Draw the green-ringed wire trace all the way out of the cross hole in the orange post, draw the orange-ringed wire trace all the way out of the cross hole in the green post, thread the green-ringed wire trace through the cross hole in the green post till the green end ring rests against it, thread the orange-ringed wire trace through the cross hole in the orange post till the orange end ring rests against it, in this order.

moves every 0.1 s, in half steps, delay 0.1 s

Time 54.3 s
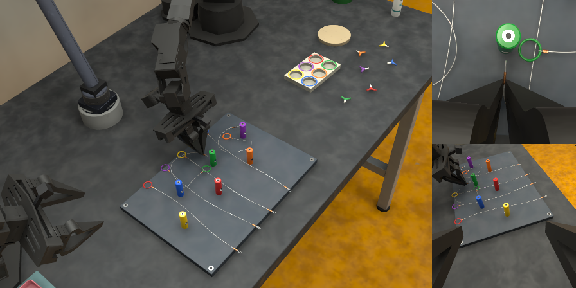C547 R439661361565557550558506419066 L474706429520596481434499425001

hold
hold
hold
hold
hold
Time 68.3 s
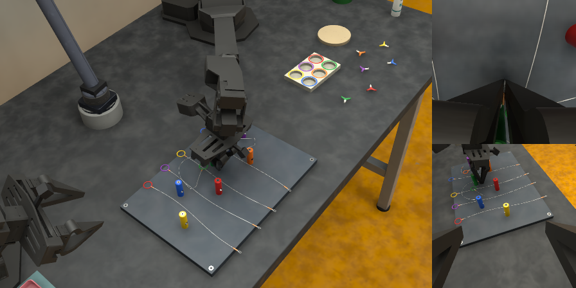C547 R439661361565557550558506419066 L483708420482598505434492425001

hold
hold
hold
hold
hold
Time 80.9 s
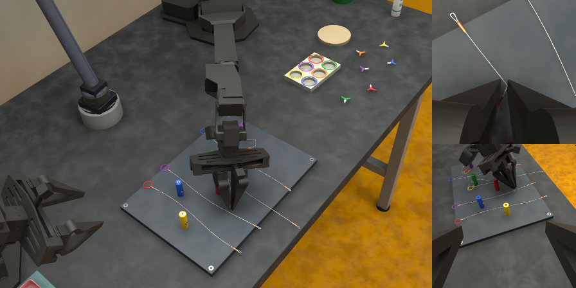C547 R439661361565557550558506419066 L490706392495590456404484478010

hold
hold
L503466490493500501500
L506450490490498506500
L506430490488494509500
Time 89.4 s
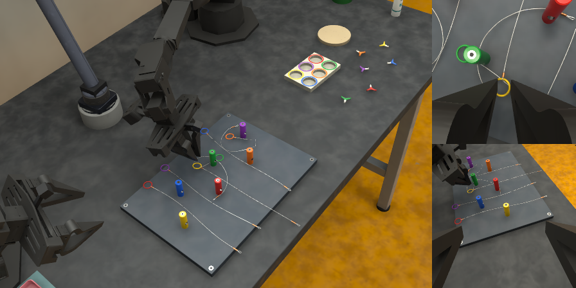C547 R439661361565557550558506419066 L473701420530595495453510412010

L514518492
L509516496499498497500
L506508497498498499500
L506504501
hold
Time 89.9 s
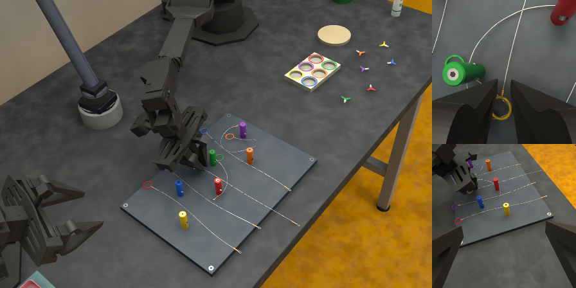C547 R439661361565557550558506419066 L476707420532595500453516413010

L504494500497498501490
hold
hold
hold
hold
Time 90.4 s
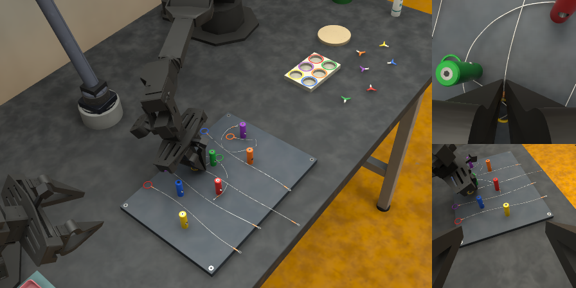C547 R439661361565557550558506419066 L476708419532595499453515413002

hold
hold
hold
hold
L504484493496498503500
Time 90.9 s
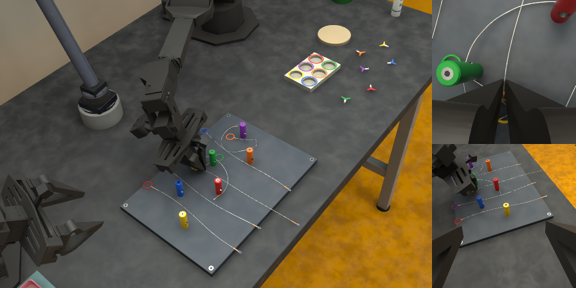C547 R439661361565557550558506419066 L476708419532595499453515413002

L501474482491500504500
L500456472484502507500
L496440463481504510500
L486436467481510510500
L478438478484514507500
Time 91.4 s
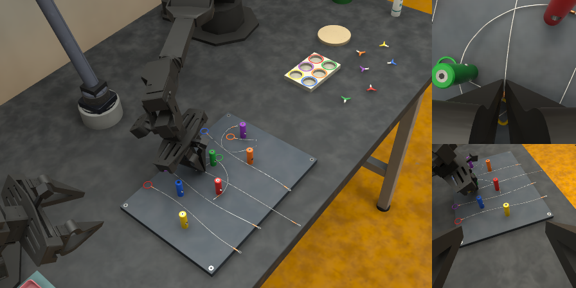C547 R439661361565557550558506419066 L475707418530595497452512413001

L466446495486518504500
L454446508489518503500
L443454516490516501500
L439462518492512502500
L449468517495508504500
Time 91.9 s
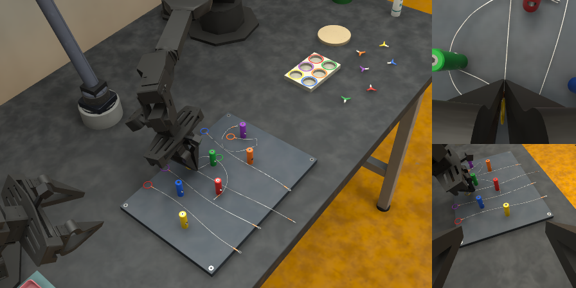C547 R439661361565557550558506419066 L470705418527596491444508418001

L461470512
L476468505494500506500
L484466500
L485464498494500506500
L486464497493500505511
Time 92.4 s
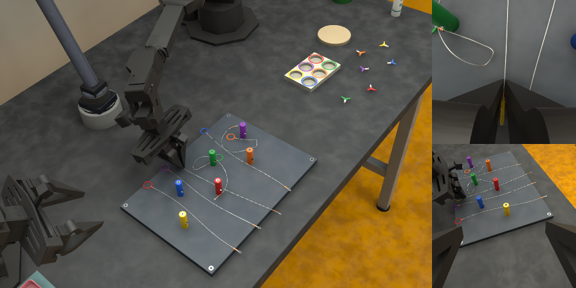C547 R439661361565557550558506419066 L464707421526596492441509419001

hold
hold
hold
L492458493
L491448488492502502500
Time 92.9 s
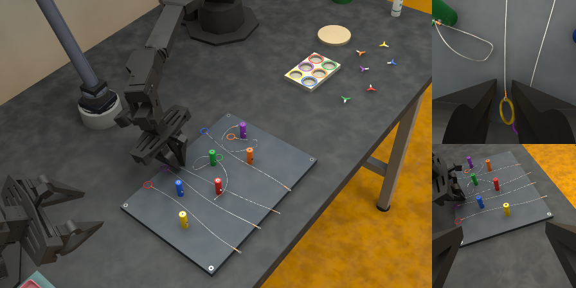C547 R439661361565557550558506419066 L463708422524597493441509419012

L490436485489504503500
L490428485
L491426488
L492422489
L491422488
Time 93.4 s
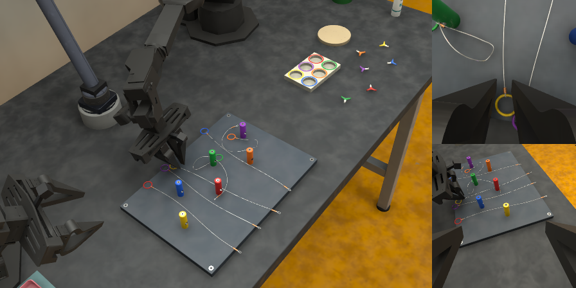C547 R439661361565557550558506419066 L463706422525597493441509420012

L491428488
hold
hold
hold
hold
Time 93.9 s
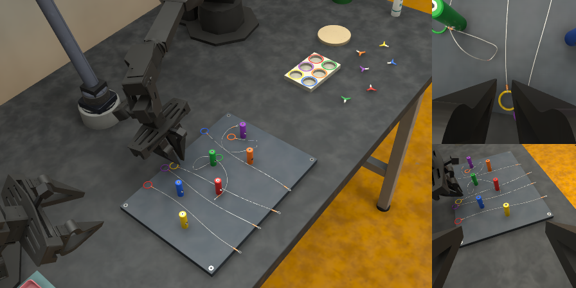C547 R439661361565557550558506419066 L463703422525597493441509420012

hold
hold
hold
hold
hold
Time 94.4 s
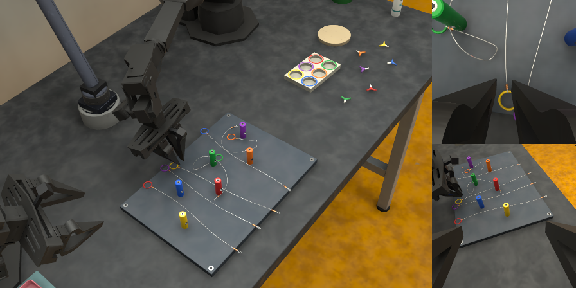C547 R439661361565557550558506419066 L463703422525597493441509420012

hold
L495460488489494503500
L501472489491484504500
L504474489489470503500
L507472488488460505500
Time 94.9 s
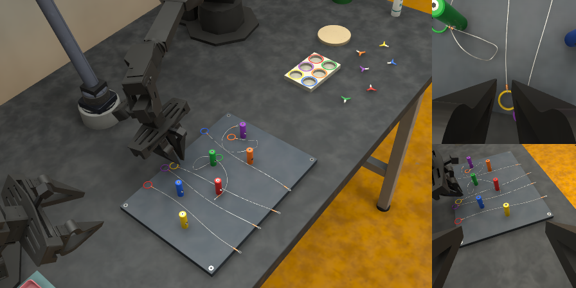C547 R439661361565557550558506419066 L463703422524597493444508417012

L511474488488454505500
L514472487486452504503
L517472487485450503500
L517472487485450503500
L517470487483450502500
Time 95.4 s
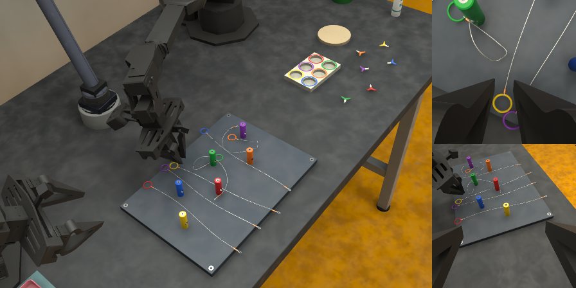C547 R439661361565557550558506419066 L465702421525597495470503405015

L517470487483450502500
L515470486481450501500
L515472486482452499500
L514472487482452499500
L516472488482454499500
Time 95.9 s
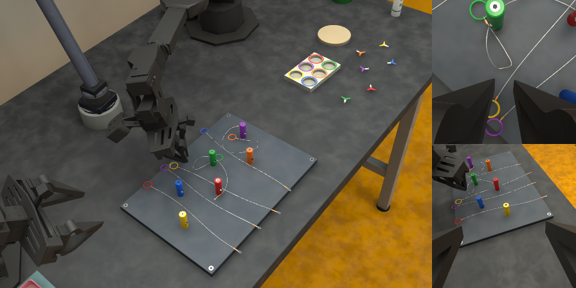C547 R439661361565557550558506419066 L467701421526596496504495400015

L513474489485460498500
L513474489487470499500
L509476489489480499500
hold
hold
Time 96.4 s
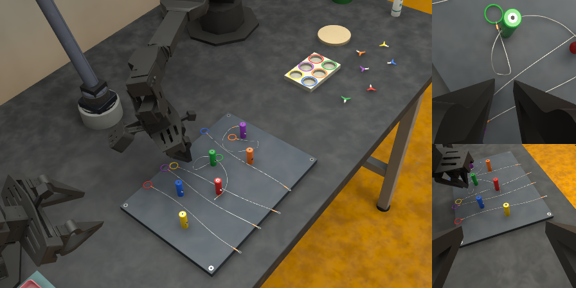C547 R439661361565557550558506419066 L468700420529596497528489405015

hold
hold
L505480491493494505500
L508486491494488510497
L511498492496478516500
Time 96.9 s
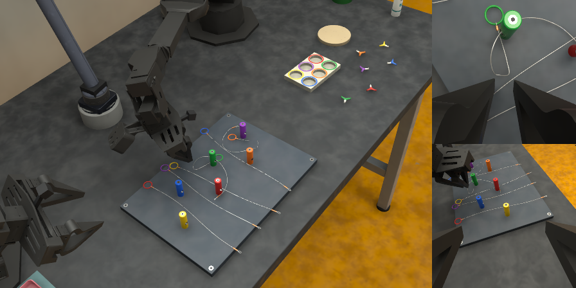C547 R439661361565557550558506419066 L469700420529596497530488405015

L519506495497470521497
L523498492492464526500
L525486489489464528500
L522490489491468525500
L516486488491476520500
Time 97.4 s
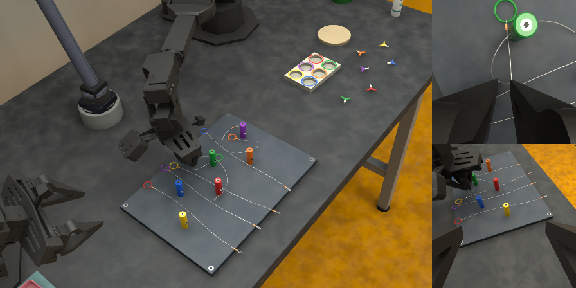C547 R439661361565557550558506419066 L471705420516599502548493412010

L508484486492486514500
L502486485494494510500
L498486487
L500488488495500504500
L501486489
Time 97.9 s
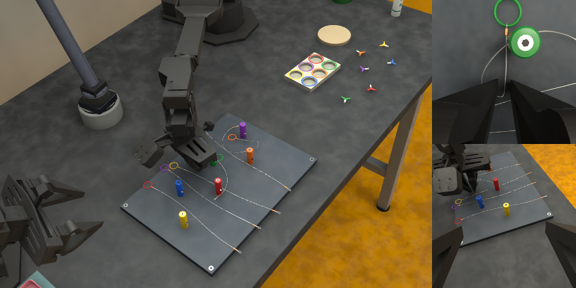C547 R439661361565557550558506419066 L473708419507600502557498418010

L501486489495500502490
hold
L502486488495500502500
hold
hold
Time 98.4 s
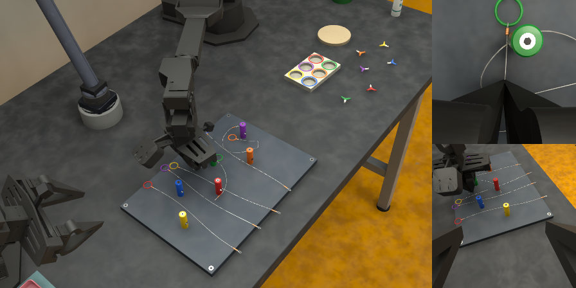C547 R439661361565557550558506419066 L473708419506600503557499418000

hold
hold
hold
hold
hold
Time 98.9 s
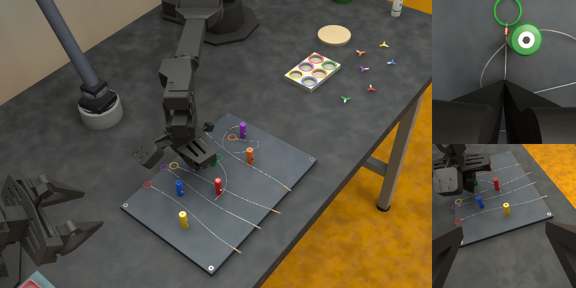C547 R439661361565557550558506419066 L473708419506600503557499418000

hold
hold
hold
L497474489493506501500
L492462491491514500500
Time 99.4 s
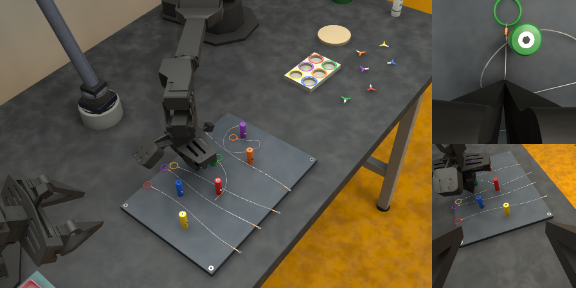C547 R439661361565557550558506419066 L473708419506600503556499417000

L482458492490526497500
L471454491489536496500
L458448488488542498500
L445444487488544500500
L439450493492542502500
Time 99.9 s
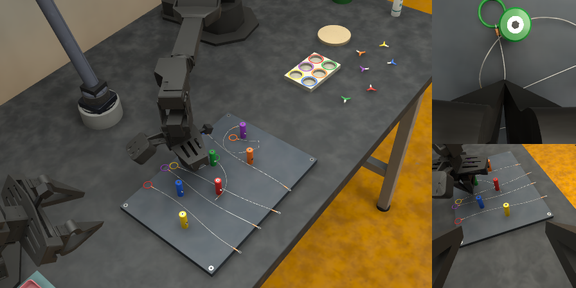C547 R439661361565557550558506419066 L470708419509600501540497408000

L443456495494542503500
L454454500496542503500
L463448500495544502500
L472448496490542501500
L481448489487536502500
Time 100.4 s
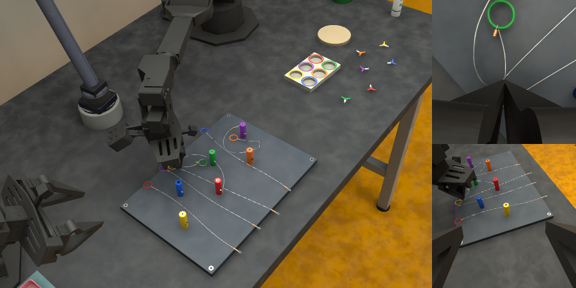C547 R439661361565557550558506419066 L462707420508600501512500401000

L499448481484526500500
L518452471481514501500
L528464463480506503500
L535472458483500506500
L538476462486500508500
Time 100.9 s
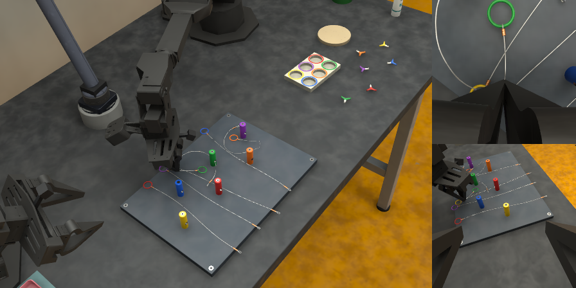C547 R439661361565557550558506419066 L462707417508600494497494400000

L534480464488500509500
L526486474491500508500
L517482478
L510480483493500505500
L503478486
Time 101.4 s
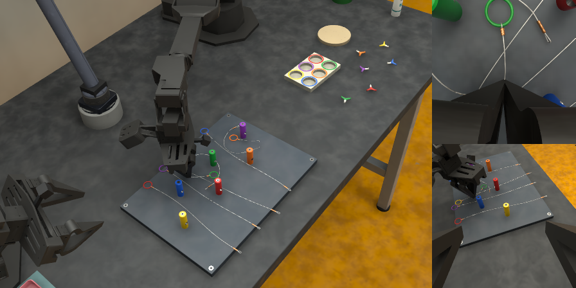C547 R439661361565557550558506419066 L468707414504600491498491400000

hold
hold
hold
hold
hold
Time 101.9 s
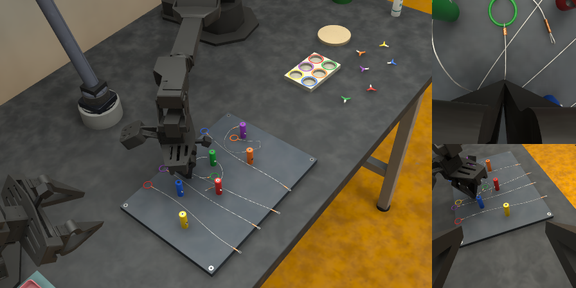C547 R439661361565557550558506419066 L468708414503600491498491400000

hold
hold
hold
L502474488495500502510
hold
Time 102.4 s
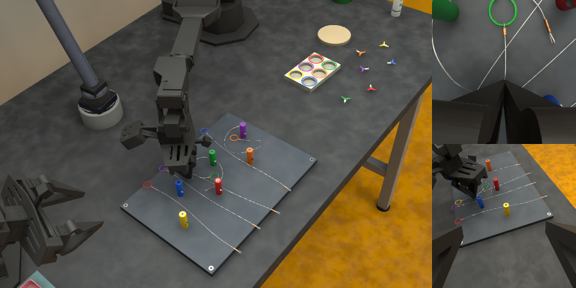C547 R439661361565557550558506419066 L468708414503600491498491400000

hold
L503476490
L503474490
L506460490491498500500
L509442492488496500500
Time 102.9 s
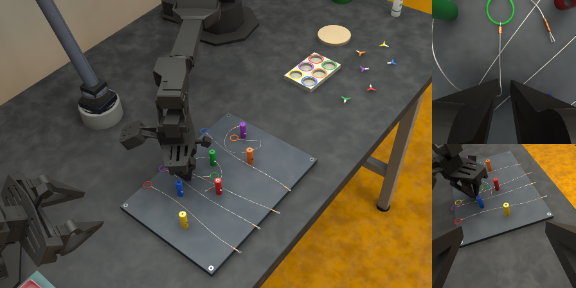C547 R439661361565557550558506419066 L468707413503600491498492400010

L511428488482490499500
L513416482476482498504
L515412474471472495500
L516424472468466491503
L515438469468460487500
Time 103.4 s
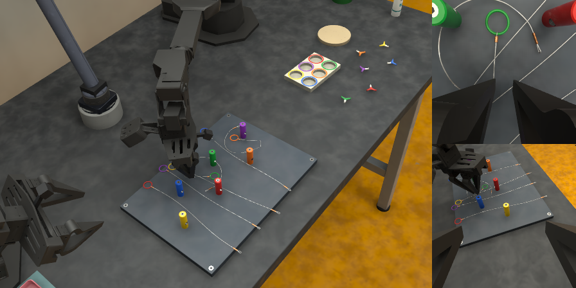C547 R439661361565557550558506419066 L470703412507599485508484402017

L511448467469458485500
L509452468471458486500
L510454469470458488500
L514462471472458489500
L515472474474460490500
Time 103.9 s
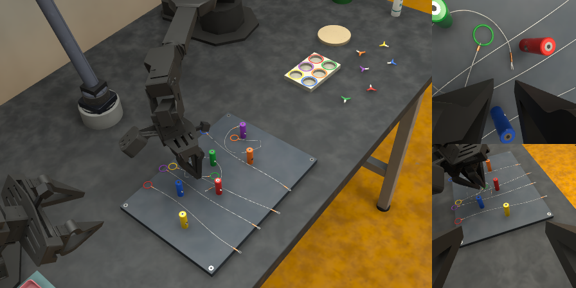C547 R439661361565557550558506419066 L474700407524594474537467414017

L512474479477468492500
L508474482482476495500
L502474485486486497500
hold
hold
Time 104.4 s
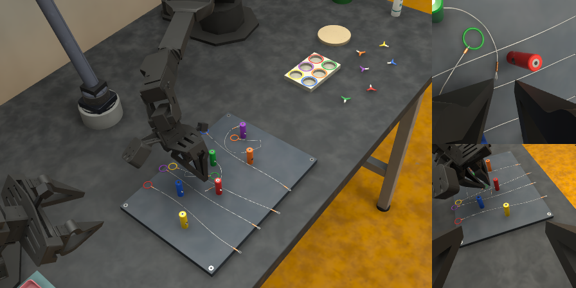C547 R439661361565557550558506419066 L477700406533590472549459423017

hold
hold
hold
hold
hold
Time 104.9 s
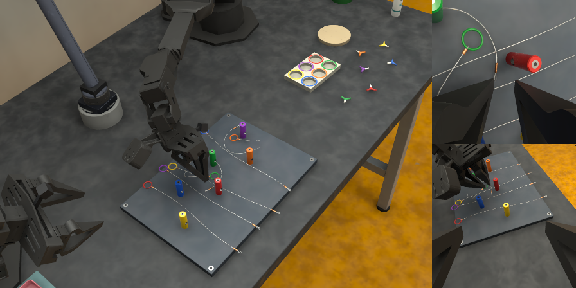C547 R439661361565557550558506419066 L477700406533590472549458424017

hold
hold
hold
hold
hold
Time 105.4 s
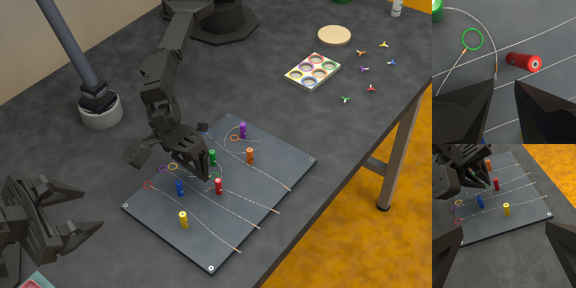C547 R439661361565557550558506419066 L477700406533590472549458424017

hold
hold
hold
hold
hold
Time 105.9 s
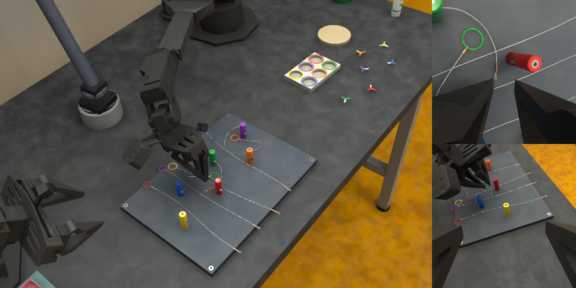C547 R439661361565557550558506419066 L477700406533590472549458424017

hold
hold
hold
hold
hold
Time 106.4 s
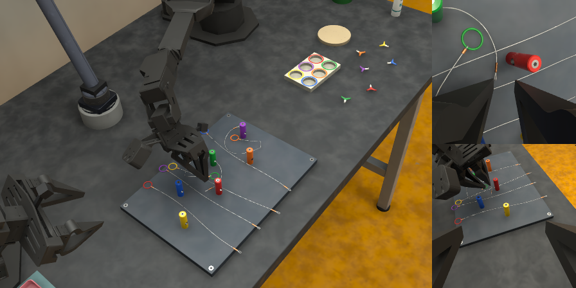C547 R439661361565557550558506419066 L477700406533590472549458424017

hold
hold
hold
hold
hold
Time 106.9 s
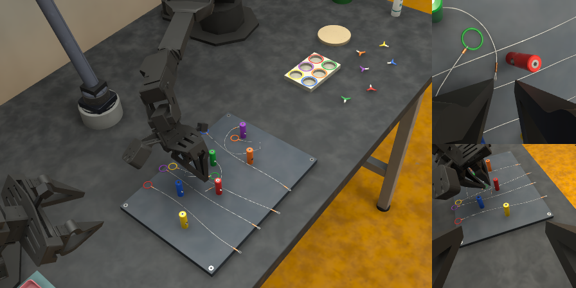C547 R439661361565557550558506419066 L477700406533590472549458424017

hold
hold
hold
hold
hold
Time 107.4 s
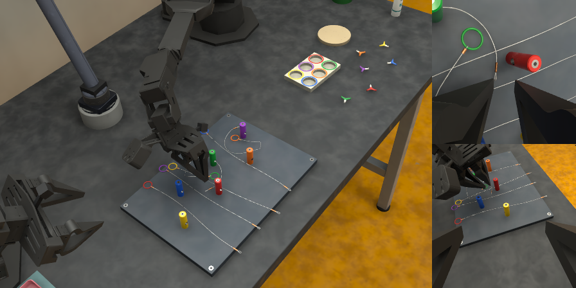C547 R439661361565557550558506419066 L477700406533590472549458424017

hold
hold
hold
hold
hold
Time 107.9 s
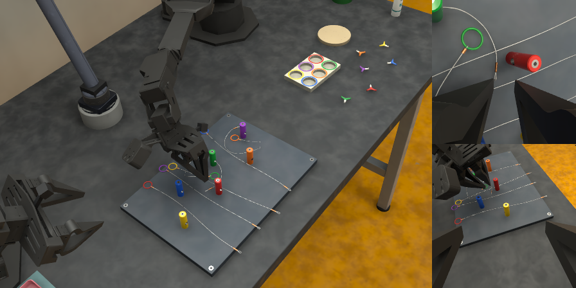C547 R439661361565557550558506419066 L477700406533590472549458424017

hold
hold
hold
hold
hold
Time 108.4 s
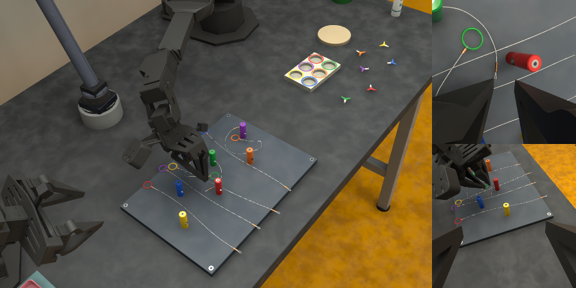C547 R439661361565557550558506419066 L477700406533590472549458424017

hold
hold
hold
hold
hold
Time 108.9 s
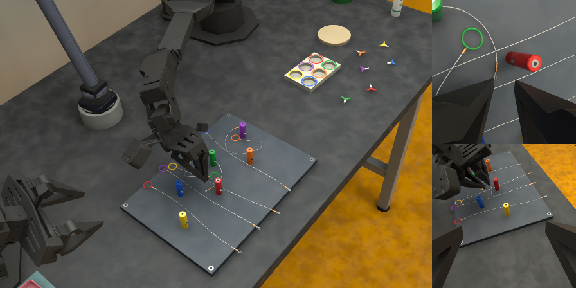C547 R439661361565557550558506419066 L477700406533590472549458424017

hold
L496474491
L500478491494494503500
L505484491492488507496
L509492492490476513500
L514500492488470516500
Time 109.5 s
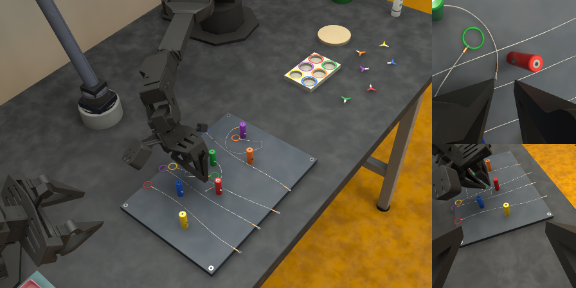C547 R439661361565557550558506419066 L477700406533590473551458425013

L517510494489468515500
L516516495491472511500
L514518496
L508518498498490503503
L506508497
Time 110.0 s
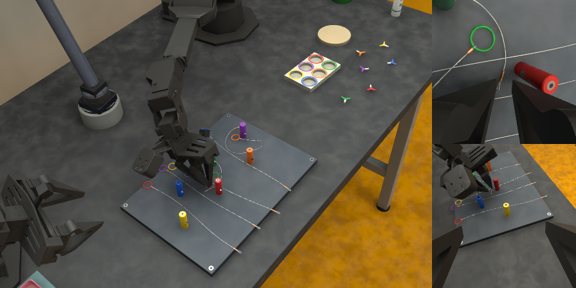C547 R439661361565557550558506419066 L478705406531592475567461437013

L506500497
L506498497497498501496
L505498496497498501484
L506498497
hold
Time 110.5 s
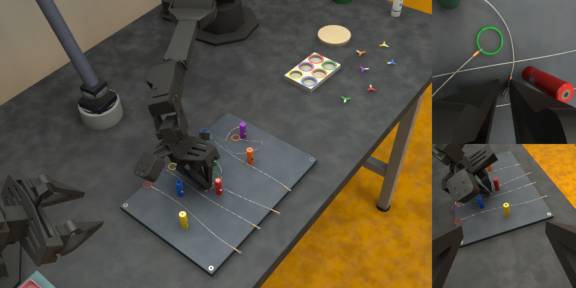C547 R439661361565557550558506419066 L478707406531592476568461438004

hold
hold
hold
hold
hold
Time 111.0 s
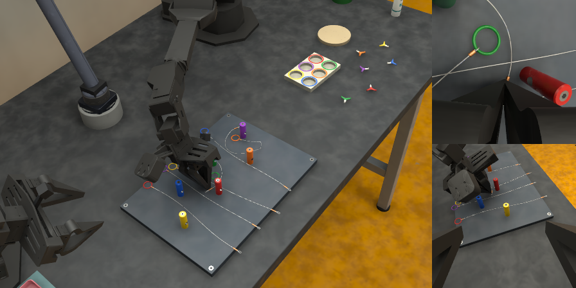C547 R439661361565557550558506419066 L479708405531592475568461438000

hold
hold
hold
hold
hold
